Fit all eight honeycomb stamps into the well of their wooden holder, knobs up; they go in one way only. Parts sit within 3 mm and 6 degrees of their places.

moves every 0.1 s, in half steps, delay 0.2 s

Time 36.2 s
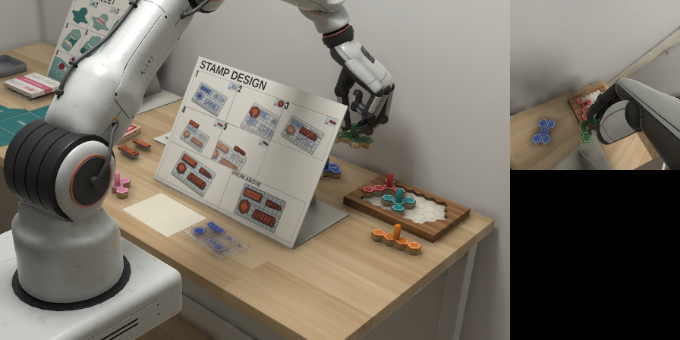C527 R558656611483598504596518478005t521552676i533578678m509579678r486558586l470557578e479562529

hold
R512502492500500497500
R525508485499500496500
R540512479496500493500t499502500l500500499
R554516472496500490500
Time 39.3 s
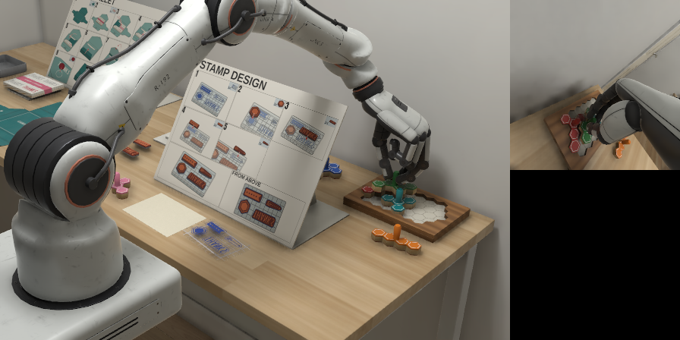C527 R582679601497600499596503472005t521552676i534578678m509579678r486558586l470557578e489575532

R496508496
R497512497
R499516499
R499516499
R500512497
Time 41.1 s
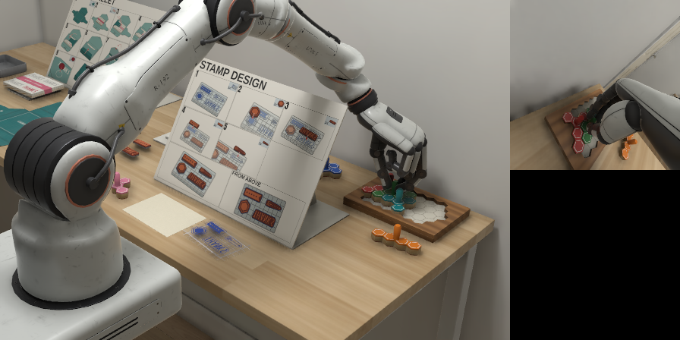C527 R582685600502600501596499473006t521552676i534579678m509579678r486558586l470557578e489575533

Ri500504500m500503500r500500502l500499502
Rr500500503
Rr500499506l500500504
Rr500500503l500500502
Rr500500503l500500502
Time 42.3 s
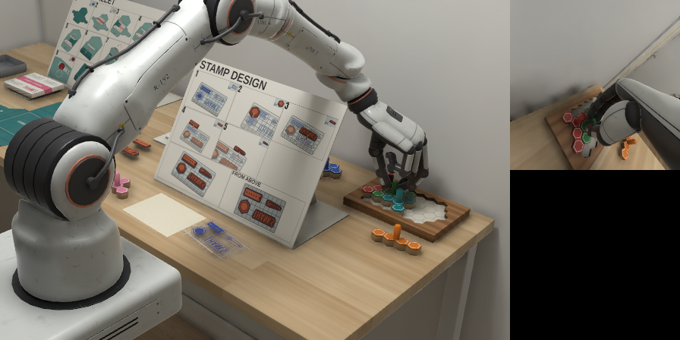C527 R582684600502600501596499473014t521549676i534584678m509584678r486557593l470556584e488575532

R457454545501488507500
R436472567502482511500i500502500
R425484578501478513500m500501500
R426488576501478513500
R425490575501478513500
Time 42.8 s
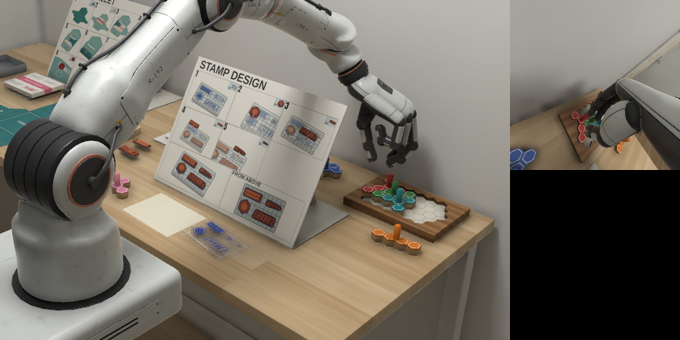C527 R573672610497600502598503481019t521546676i534587678m509587678r486557593l470555585e484570533

R426492573501478513500
R434494567501480513500
R447502554501484510500
R466516534501490507500
R482528516501494504500
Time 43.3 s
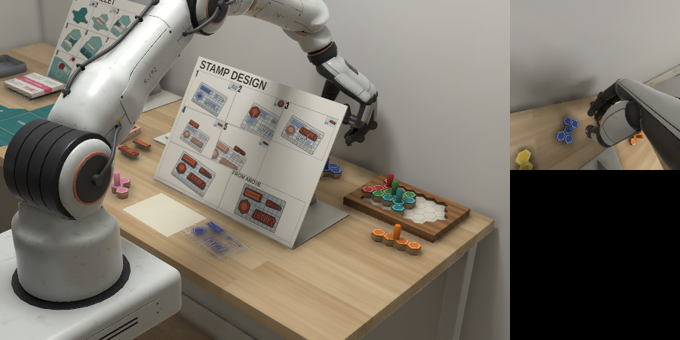C527 R553669630486599499599514501019t521546676i534587678m509587678r486557593l470555585e478574539

R496524504
R500514497
R502504496
R502502496
hold
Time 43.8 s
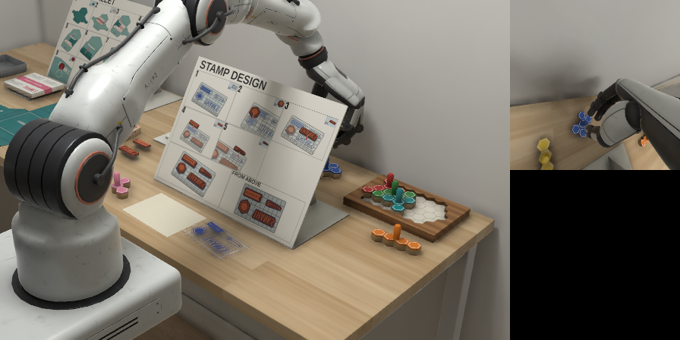C527 R548675636483599498598517506019t521546676i534587678m509587678r486557593l470555585e478579542

hold
hold
R497516497
R497536497
R497548497
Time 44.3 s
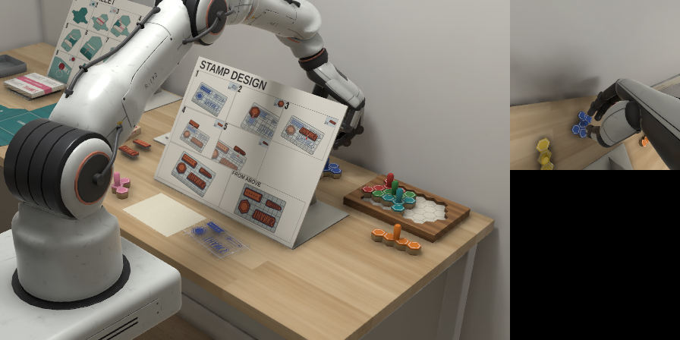C527 R548675635483599499598517506019t521546676i534587678m509587678r486557593l470555585e478579542

R499544496t501501500i500497500m500498500
R499534496t501503500i500495500m500495500
R500522497i500495500
R500510497t500503501i500495500m500495500
R500498497t500503501i500495500m500495500
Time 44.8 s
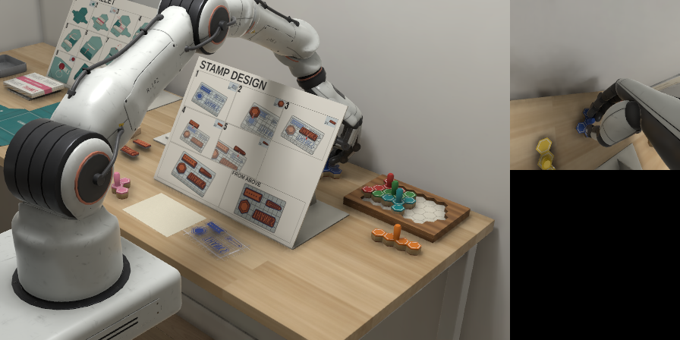C527 R547687635483598498598517506014t521548676i534583678m509584678r486557593l470555585e479583544

R500486497t500504500i500495500m500495500
R499472499t500506500i500494500m500495500
R499458499t500503499i499499499m500500499
R500448497t500504499i499499499m500499499r499500498l500501498
R500452497t500504498r500500496l501500496
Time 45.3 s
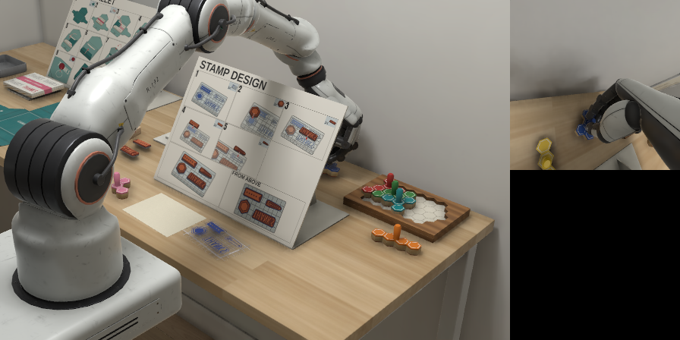C527 R547685635483599499598517506005t522551677i534578679m509578678r486557593l470555585e478582544

R501462499r500500496l501501496
R500480497i499497499r500501496l501501497
hold
Rr499501498l500500498
hold
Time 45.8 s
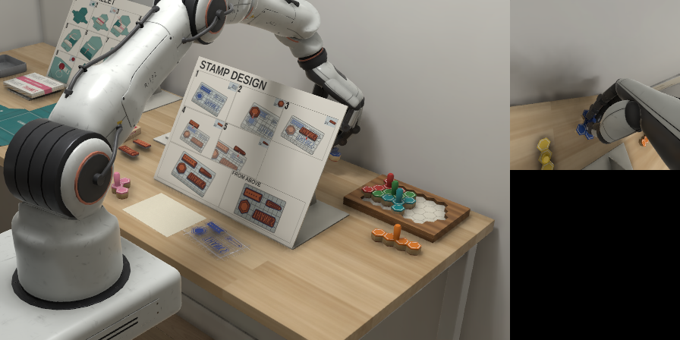C527 R547675635483599499598517506005t522552676i534578678m509579678r486558588l470557580e478578542

R502496496
R507484490500502500500
R518472481501504499500
R531460472500506497500
R543454461499508496500
R559458449500510494500
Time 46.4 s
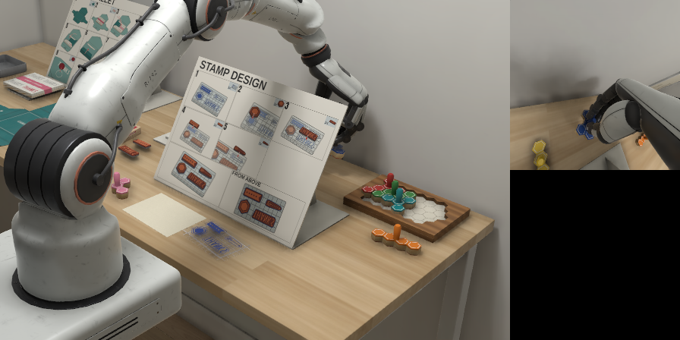C527 R550672633484599499599516504005t521552676i533578678m509579678r486558587l469557578e478577541

R571472435500512494500
R579484430499514493500
R579492430499514493500
R579496430499514493500
R578496431498514491500
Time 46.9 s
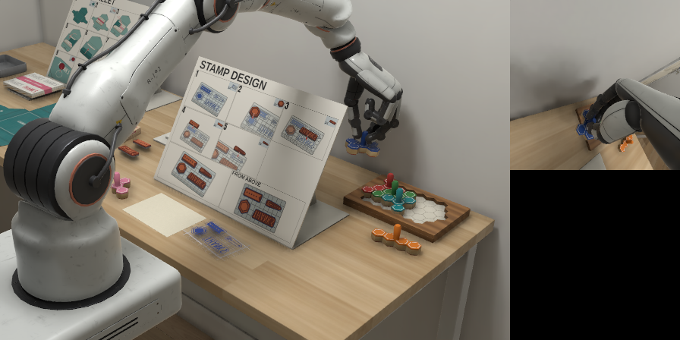C527 R569664618489599501599511493005t521552676i533578678m509579678r486558587l469557578e483571534

R579498430498516491500
R578500431499514490500
R579502433499514490500
R573510435498514491500
R549534455497510494500
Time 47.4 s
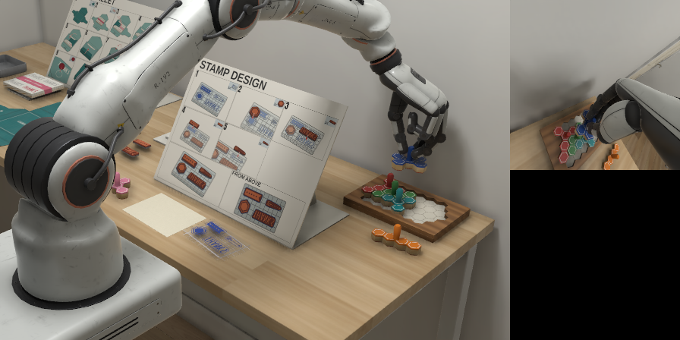C527 R591664599496600501598504480005t521552676i533578678m509579678r486558587l469557578e490572528

R521556478
R505556493
R499542499
R497526500
R497514500
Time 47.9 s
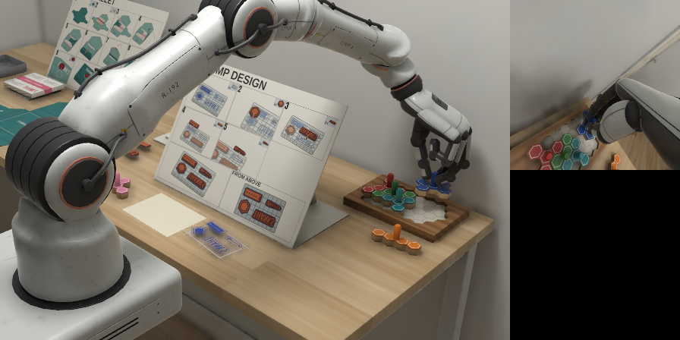C527 R601675591499600500597501474005t521552676i533578678m509579678r486558587l469557578e497578527

R497506500
hold
R499500499
hold
hold
